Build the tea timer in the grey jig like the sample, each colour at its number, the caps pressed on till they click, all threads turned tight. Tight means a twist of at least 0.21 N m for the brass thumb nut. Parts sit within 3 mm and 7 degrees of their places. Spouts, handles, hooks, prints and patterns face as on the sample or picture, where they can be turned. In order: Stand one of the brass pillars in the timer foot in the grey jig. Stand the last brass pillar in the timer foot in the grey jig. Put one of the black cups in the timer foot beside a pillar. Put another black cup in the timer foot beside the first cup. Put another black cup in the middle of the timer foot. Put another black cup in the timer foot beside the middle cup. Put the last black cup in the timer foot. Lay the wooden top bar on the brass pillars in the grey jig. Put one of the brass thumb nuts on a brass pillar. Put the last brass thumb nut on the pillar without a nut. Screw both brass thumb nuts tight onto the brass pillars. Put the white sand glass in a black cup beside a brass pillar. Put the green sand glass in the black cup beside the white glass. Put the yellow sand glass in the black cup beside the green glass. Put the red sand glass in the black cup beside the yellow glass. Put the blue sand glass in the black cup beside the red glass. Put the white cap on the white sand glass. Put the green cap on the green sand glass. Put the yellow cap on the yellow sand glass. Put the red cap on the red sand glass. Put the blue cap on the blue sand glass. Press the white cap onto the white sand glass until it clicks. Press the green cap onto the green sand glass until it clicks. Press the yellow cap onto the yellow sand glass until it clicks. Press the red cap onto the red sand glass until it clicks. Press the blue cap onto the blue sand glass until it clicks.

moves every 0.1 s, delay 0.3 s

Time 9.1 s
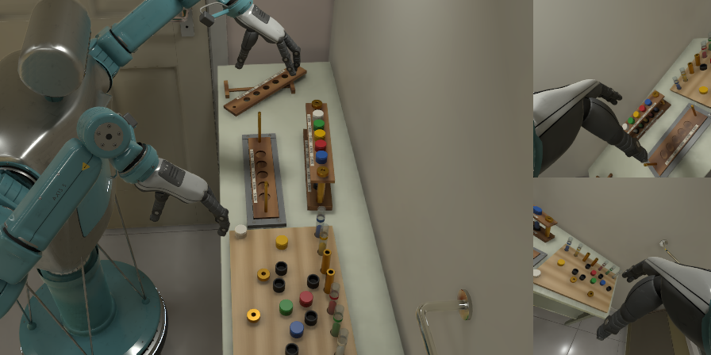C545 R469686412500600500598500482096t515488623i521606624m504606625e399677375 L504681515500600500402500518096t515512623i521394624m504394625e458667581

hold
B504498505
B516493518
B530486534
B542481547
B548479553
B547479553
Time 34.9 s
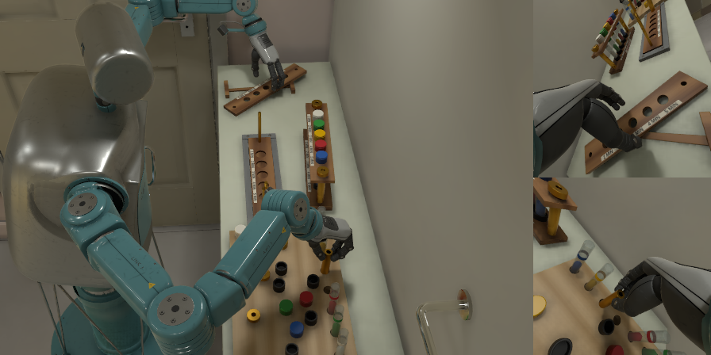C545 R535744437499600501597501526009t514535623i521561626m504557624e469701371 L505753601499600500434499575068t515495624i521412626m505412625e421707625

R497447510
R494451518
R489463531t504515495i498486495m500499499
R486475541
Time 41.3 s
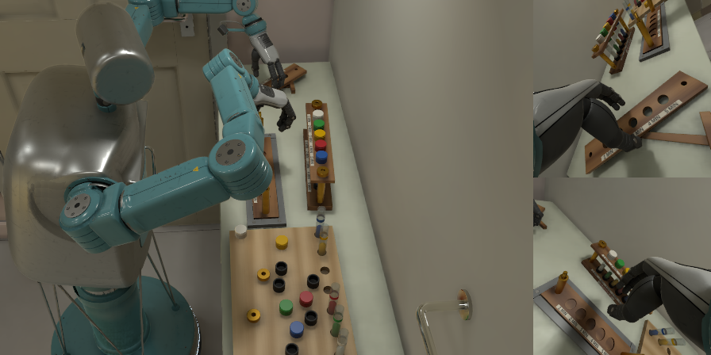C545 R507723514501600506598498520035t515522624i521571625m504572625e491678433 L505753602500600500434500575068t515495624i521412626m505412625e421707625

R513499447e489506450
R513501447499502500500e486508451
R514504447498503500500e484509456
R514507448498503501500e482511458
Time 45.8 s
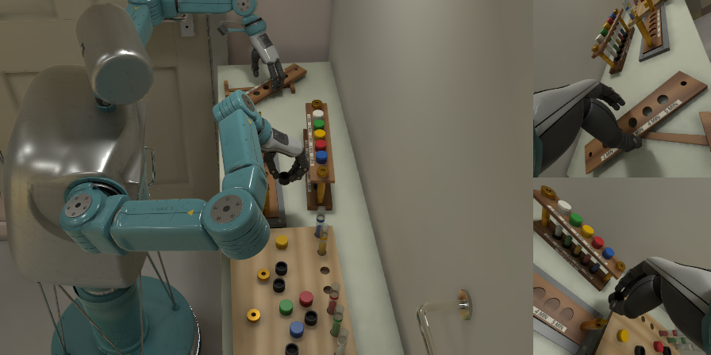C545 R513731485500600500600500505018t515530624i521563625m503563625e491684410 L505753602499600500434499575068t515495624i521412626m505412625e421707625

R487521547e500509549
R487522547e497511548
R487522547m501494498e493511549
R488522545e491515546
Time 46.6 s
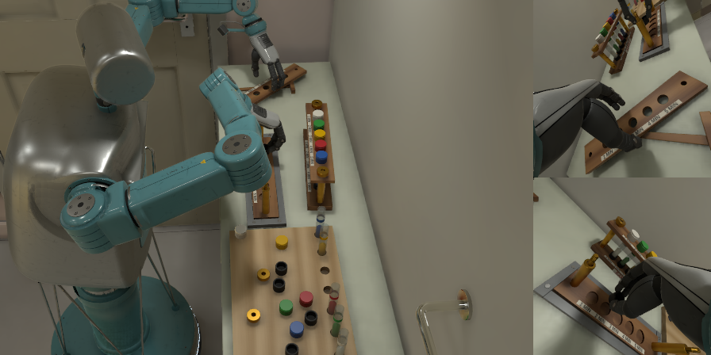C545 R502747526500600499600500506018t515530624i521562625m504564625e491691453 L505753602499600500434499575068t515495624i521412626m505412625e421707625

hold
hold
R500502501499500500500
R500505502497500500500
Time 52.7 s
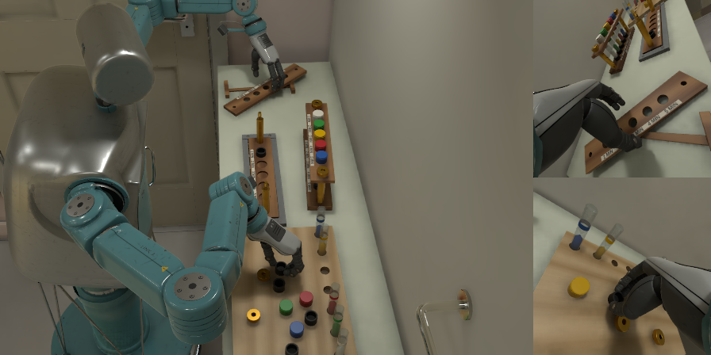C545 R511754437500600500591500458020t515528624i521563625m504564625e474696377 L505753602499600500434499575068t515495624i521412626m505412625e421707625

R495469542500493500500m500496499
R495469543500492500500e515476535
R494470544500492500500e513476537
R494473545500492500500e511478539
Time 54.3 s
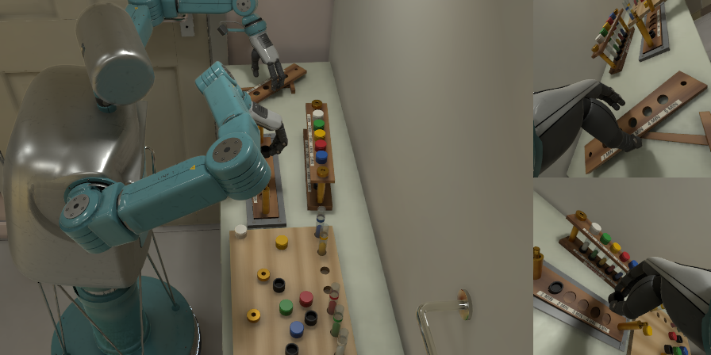C545 R503732507500600500600500497018t515529624i522562625m504563625e490678436 L505753602499600500434499575068t515495624i521412626m505412625e421707625

R499533509500498500500e507536510
R500528504e505527504
R500516501
R499506500
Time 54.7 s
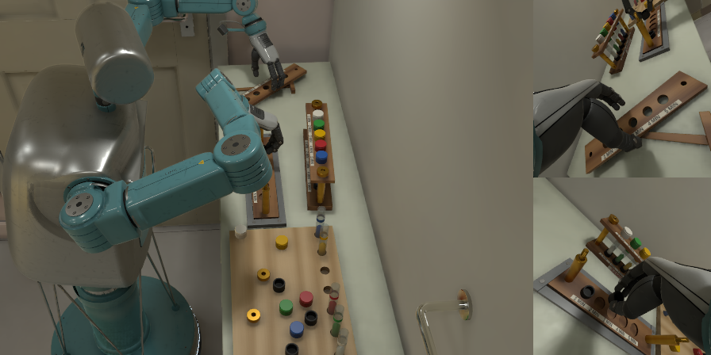C545 R501746520500600500600500505018t515529624i522562625m504563625e492689448 L505753602500600500434500575068t515495624i521412626m505412625e421707625

hold
hold
hold
R500503500
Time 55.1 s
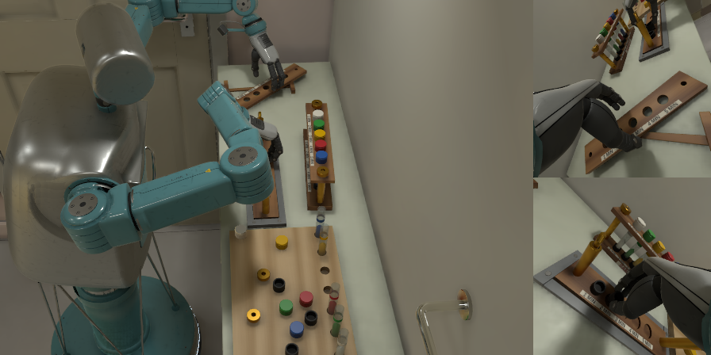C545 R501753521500600500600500506018t515529624i522562625m504563625e494696449 L505753602499600500434500575068t515495624i521412626m505412625e421707625

R500505501e501510501
R500507501e502514500
R500506500t502511497i499493498m500497499e501512501
R500504500t501504499i500498499m500499499e501507499
Rt500499500i500501500m500501500
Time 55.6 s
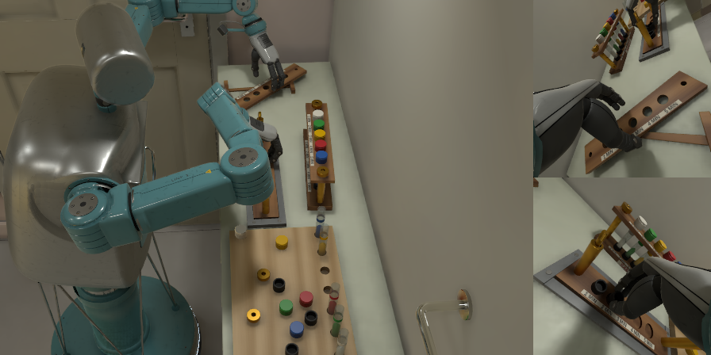C545 R501755521500600500600500506018t515529624i522562625m504563625e494698449 L505753602499600500434500575068t515495624i521412626m505412625e421707625

Ri500501500
Rt500498500i500501500m500502500
Rt500498500i500502500m500503500
Rt500495500i500506500m500506500
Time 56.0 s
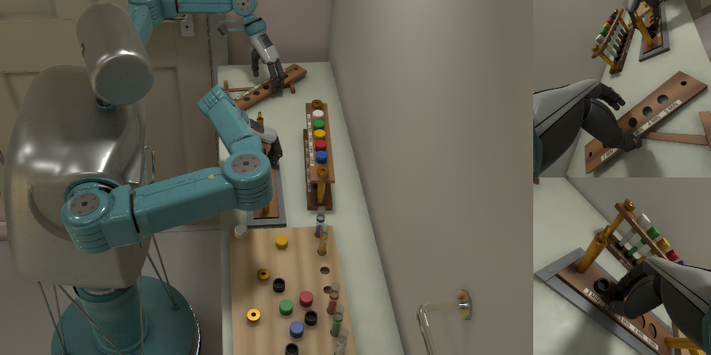C545 R501756521500600500600500506020t515528624i522563625m504563625e494701449 L505753602499600500434500575068t515495624i521412626m505412625e421707625

Rt500496500
Rt500498500
hold
hold
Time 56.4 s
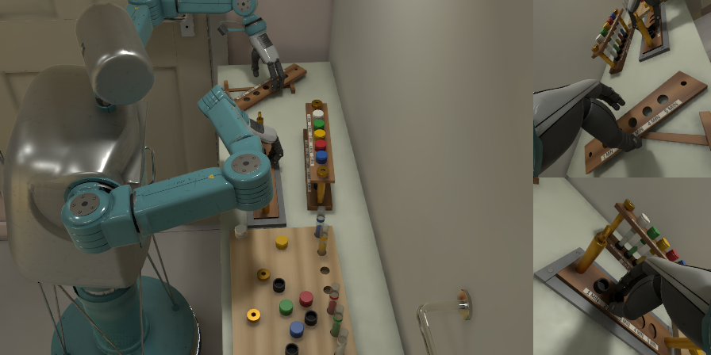C545 R501756521500600500600500506026t515525624i522566625m504567625e494701449 L505753602499600500434500575068t515495624i521412626m505412625e421707625

hold
R501486497t500499500i500502500m501502500
R501472493
R502465480
R503466466500499500500
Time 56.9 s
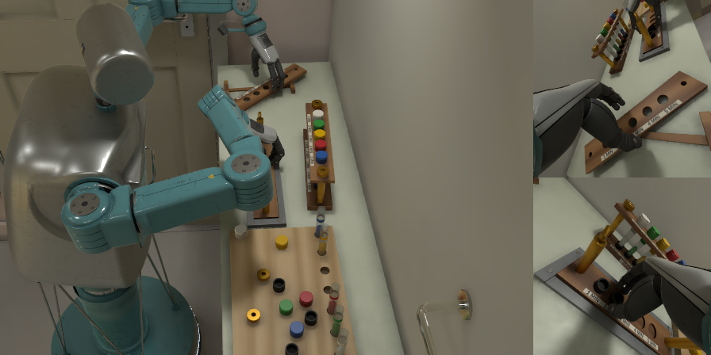C545 R501756521500600500600500506032t515523624i522570625m504570625e494701449 L505753602499600500434500575068t515495624i521412626m505412625e421707625

R504468458500498500500e501474457
R505471456e497470453
R504473455500499500500e494476452
R504477453500499501500e493487449
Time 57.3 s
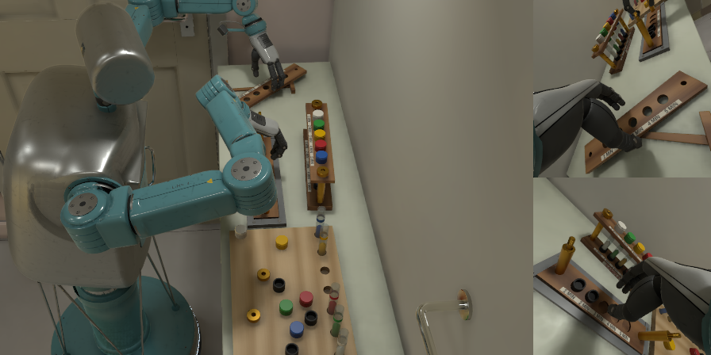C545 R502742511500600500600500507034t515522624i522572625m505572625e495695440 L505753602499600500434500575068t515495624i521412626m505412625e421707625

R505481451500498501500
R505486450
R505491449499499500500
R505497448499499500500
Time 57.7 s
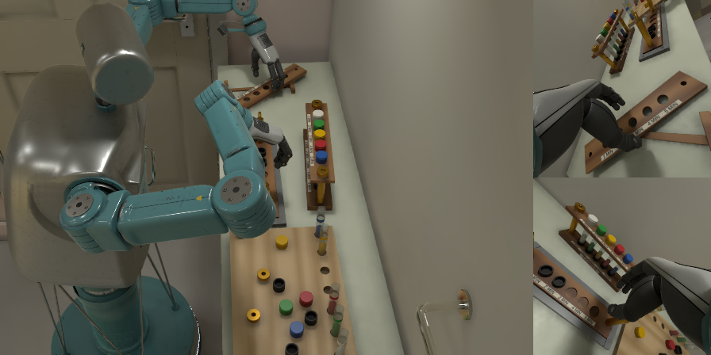C545 R504731491500600501600500509035t515522624i522572625m505572625e493685419 L505753602499600500434500575068t515495624i521412626m505412625e421707625

R505502448499498500500
R505508448e471514447
R505512449500498500500e466518450
R505516450e464525454
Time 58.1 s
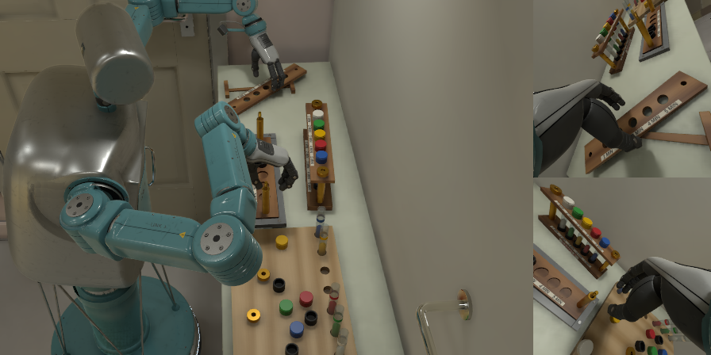C545 R506728470501600501599499511035t515522624i522572625m505572625e486688396 L505753602499600500434500575068t515495624i521412626m505412625e421707625

R505520452500499501500e461525458
R505524453500499501500
R505526454500499500500
R504527457
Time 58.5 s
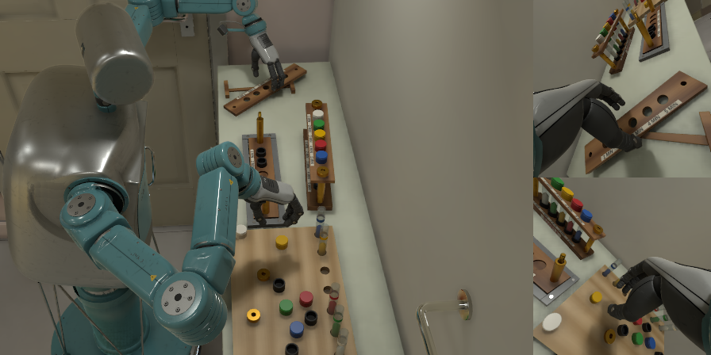C545 R508734448500600501599499514035t515522624i522572625m505572625e472696375 L505753602499600500434500575068t515495624i521412626m505412625e421707625

R503527469500499500500
R501524482
R501514492
R500505498
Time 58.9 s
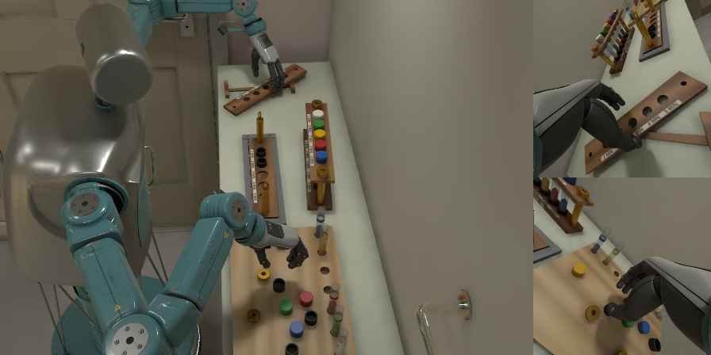C545 R509744429500600501599500515035t515522624i522572625m505572625e454705361 L505753601499600500434500575068t515495624i521412626m505412625e421707625

hold
hold
hold
R501505500499500500500
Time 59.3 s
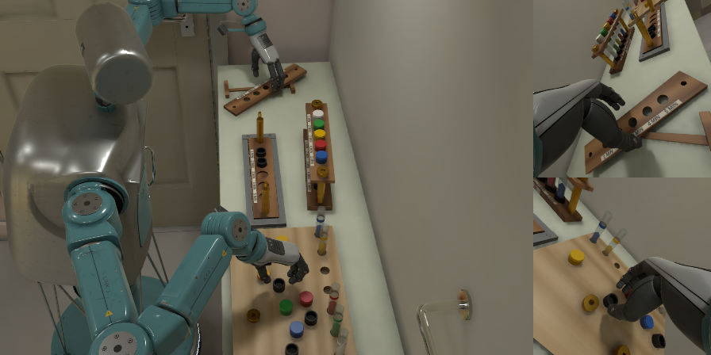C545 R509750426500600501599500516035t515522624i522572625m505572625e448707359 L505753602499600500434500575068t515495624i521412626m505412625e421707625

R501509500t500502500i500497500m500498500
R501511500499500500500t500505500i500491500m500492500
R500510500i500495500m500490500
R500507500t500504500i500494500m500495500
Rt500503500i500496500m500496500
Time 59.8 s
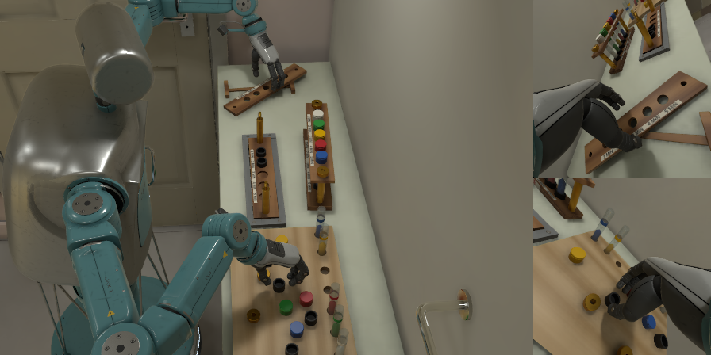C545 R510752426500600500599500516033t515523624i522571625m505571625e448707359 L505753602499600500434499575068t515495624i521412626m505412625e421707625

Rt500503500
Ri499498499m500499499
Rt501508498i499495498m500498499
R500498501t501514496i499491497m500496498
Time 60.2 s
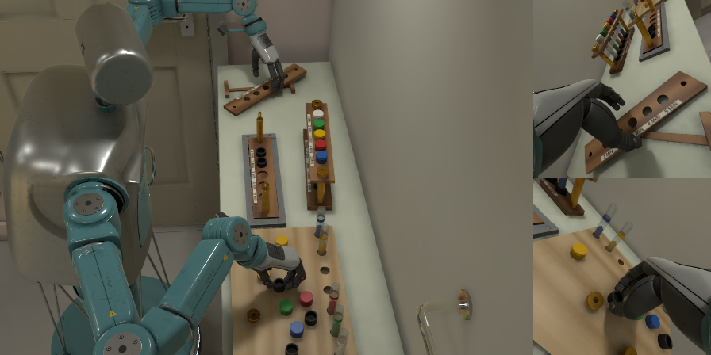C545 R510754426500600500599500516022t515527624i522564626m505563625e449708359 L505753602499600500434500575068t515495624i521412626m505412625e421707625

R499485504t501515496
R499471509t501515496i500489497m500495499
R498463521
R497462532500501500500m500494498e535481519
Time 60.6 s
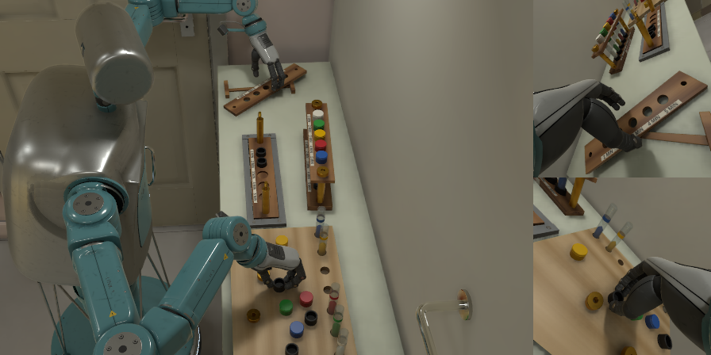C545 R510754427500600500599500516019t515529624i521563625m504563625e449708359 L505753602499600500434499575068t515495624i521412626m505412625e421707625

R496463539i499490497
R496464542500502500500
R496468544500502500500t501513496i499491497m500496498
R495472547
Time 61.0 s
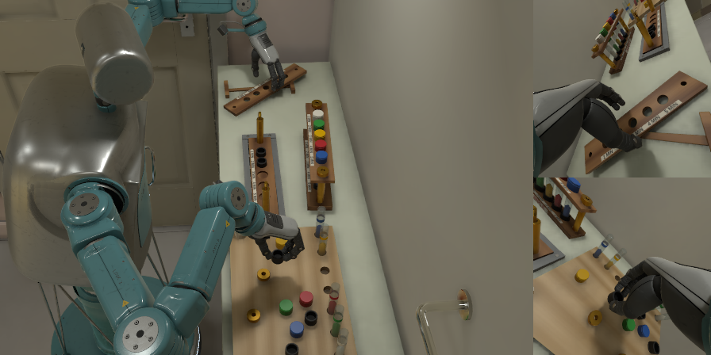C545 R509738437500600500599500515018t515529624i522563625m504562625e458703363 L505753602499600500434499575068t515495624i521412626m505412625e421707625

R495479550500501500500
R495486552500502500500m500496499e531475551
R495494553500502500500t501514496
R494501553t501515496i499490497
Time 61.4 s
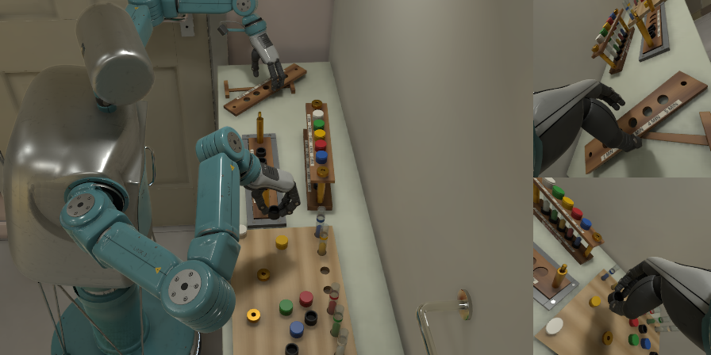C545 R507725456500600500599500513018t515529624i521563625m504562625e475693378 L505753602499600500434499575068t515495624i521412626m505412625e421707625

R495508553500501500500m501495498
R495514552500502500500t502514496i499491497
R495519551501502499500
R495523549501501499500
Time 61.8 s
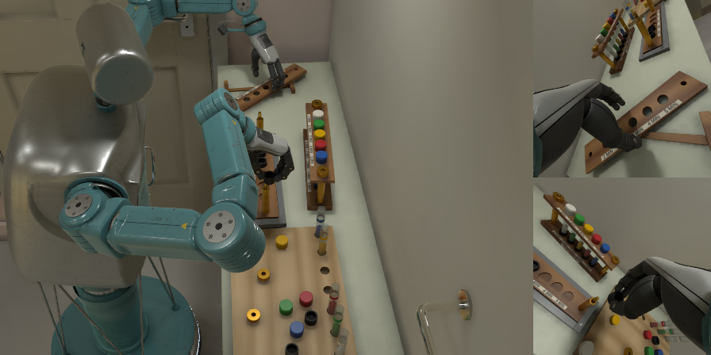C545 R505724478500600499599500510018t515529624i521563625m504562625e488685401 L505753602499600500434499575068t515495624i521412626m505412625e421707625

R495528545501501500500e505508548
R496532540500501500500
R497536530
R498538519501501500500
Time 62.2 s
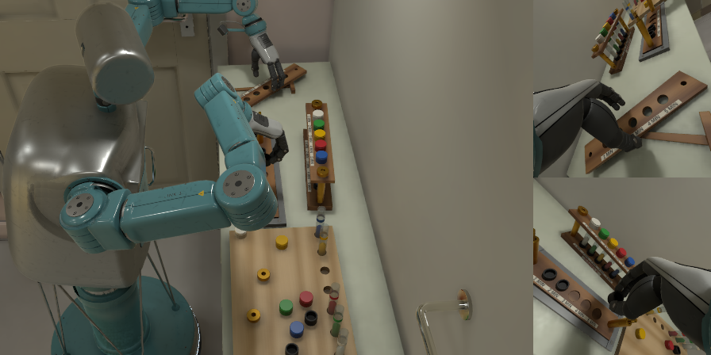C545 R503732500500600499600500508018t515529624i521563625m505562625e494686424 L505753602499600500434499575068t515495624i521412626m505412625e421707625

R499535509
R499529504
R499517501
hold
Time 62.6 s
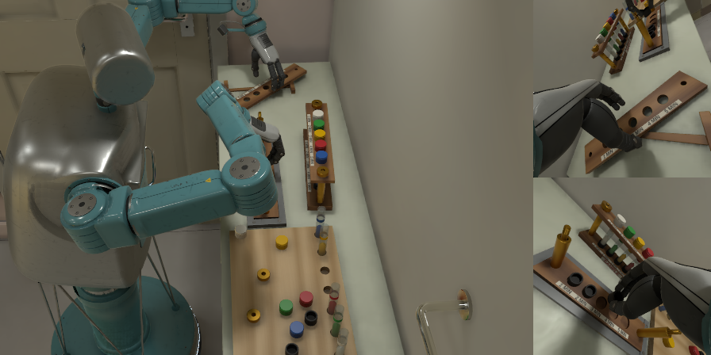C545 R502747511500600499600500506018t515529624i521563625m505562625e495693438 L505753602499600500434499575068t515495624i521412626m505412625e421707625

hold
R500500500
hold
R500502500
R500504501499500499500
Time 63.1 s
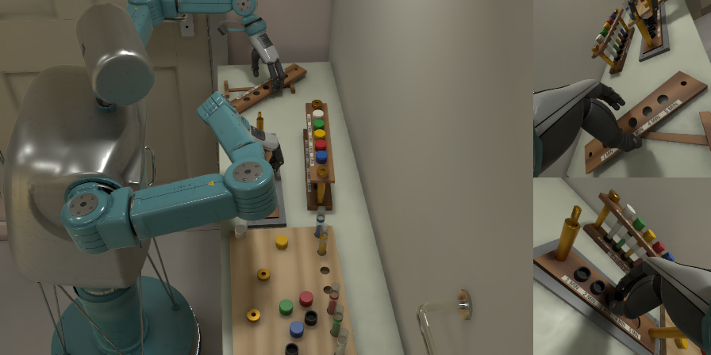C545 R502753512500600500600500506018t515529624i521563625m505562625e496697440 L505753602499600500434500575068t515495624i521412626m505412625e421707625

R500506501
R500506501
R500505500t500507498i500495499m500498499
Rt500501500i500499500m500499500
Rt500499500i500501500m500501500
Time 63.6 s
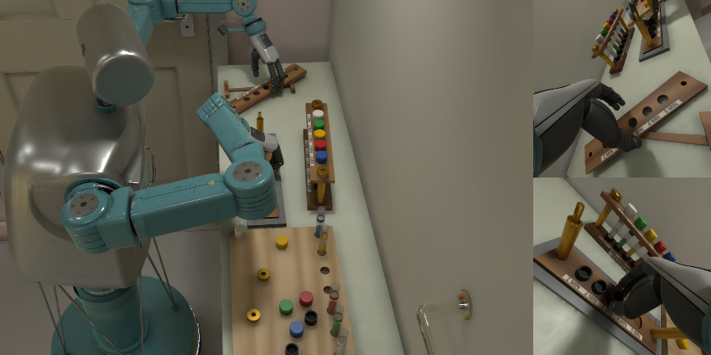C545 R502755512501600499600499506018t515529624i521563625m505562625e496698441 L505753602499600500434500575068t515495624i521412626m505412625e421707625

Rt500499500i500502500m500502500
Rt500498500i500502500m500503500
Rt500498500i500503500m500503500
Rt500496500i500505500m500506500
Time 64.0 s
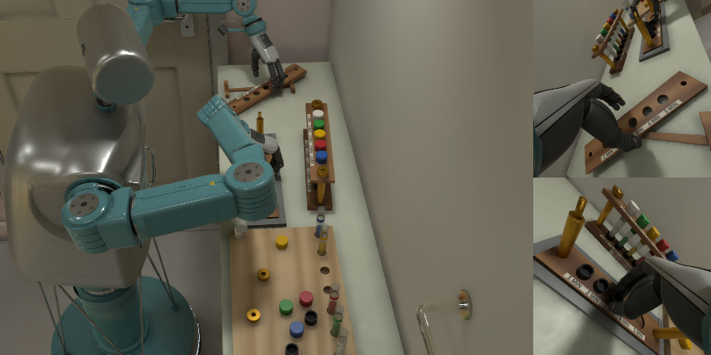C545 R502756512501600499600499506021t515527624i521564626m504563625e496699441 L505753602499600500434500575068t515495624i521412626m505412625e421707625

Rt500497500
hold
hold
hold
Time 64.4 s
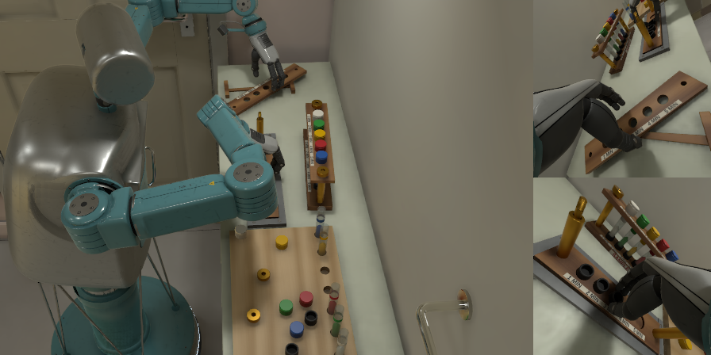C545 R502756512501600499600499506027t515525624i521567626m504566625e496699441 L505753602499600500434500575068t515495624i521412626m505412625e421707625

hold
R500486499e498488499
R500470497500501500500t500499500i500502500m500502500
R501459489500503500500
R503458478500506500500e495469481
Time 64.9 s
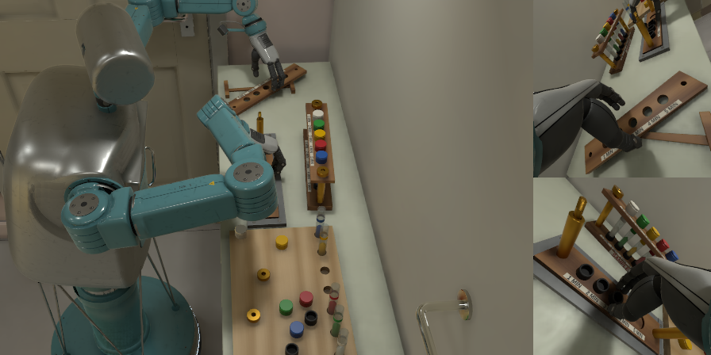C545 R502756512501600499600499506032t515523624i521570626m504570625e496699441 L505753602499600500434500575068t515495624i521412626m505412625e421707625

R504463467500509500500e493465473
R504470459500511500500e491467467
R505477454500513500500e489472463
R506480451500514500500e486474463
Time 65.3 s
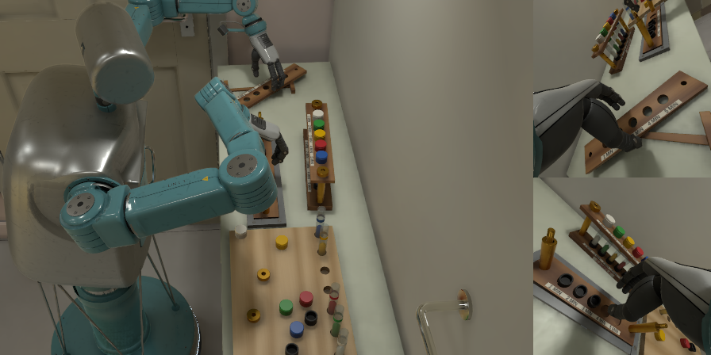C545 R503739505501600499600499500034t515523624i521572626m504572625e494689436 L505753602499600500434500575068t515495624i521412626m505412625e421707625

R506484450499514501500e484477460
R506484450499514501500e483482461
R505487450500514500500e480484461
R506491449500515500500e480489461
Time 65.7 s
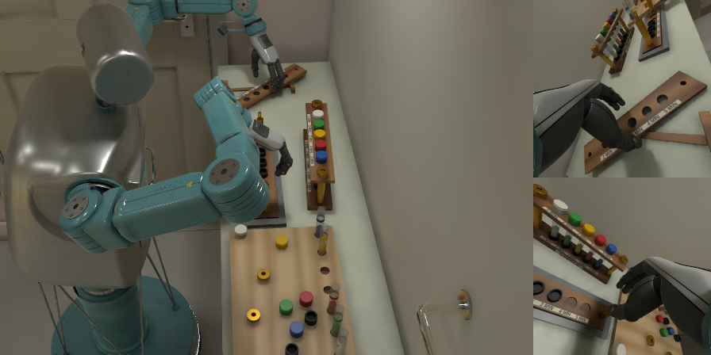C545 R505729486501600499598499481035t515522624i521572626m504572625e490676421 L505753602499600500434499575068t515495624i521412626m505412625e421707625

R507493448500515500500e482498461
R506495448499515500500e480499462
R506498448499515500500e477498464
R506501448500515500500e477503465
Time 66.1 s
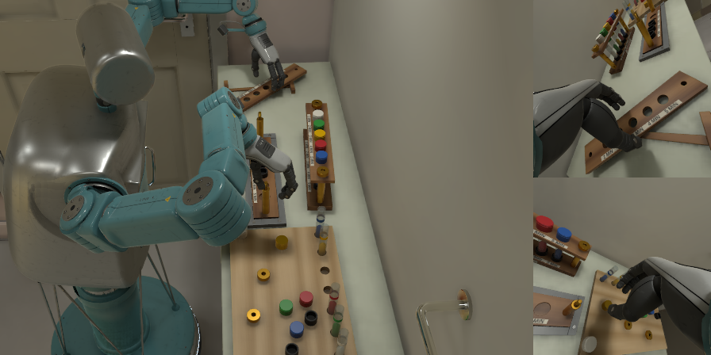C545 R507725464501600500592499461035t515522624i521572626m504572625e481670403 L505753602500600500434500575068t515495624i521412626m505412625e421707625

R506504448500514500500
R506507448500514500500
R507510449499514500500
R506514450499514500500
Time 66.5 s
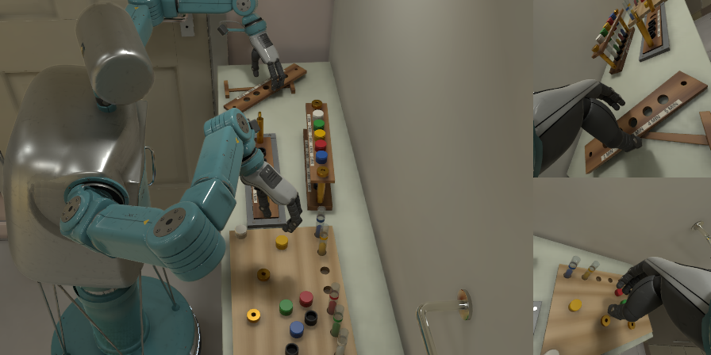C545 R509724442501600500581500442035t515522624i521572626m504572625e472670388 L505753602500600500434500575068t515495624i521412626m505412625e421707625

R505517451500514500500
R505520452500514500500e481521477
R506523454499513500500e482520480
R506525455499513499500e483520483
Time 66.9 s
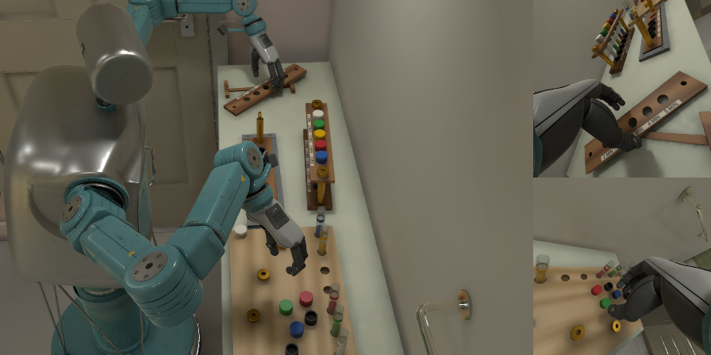C545 R511729420500600500568500426035t515522624i521572626m504572625e464679374 L505753602499600500434500575068t515495624i521412626m505412625e421707625

R505527455500513500500
R505527458500512500500
R504525469500509500500
R502522482500505499500
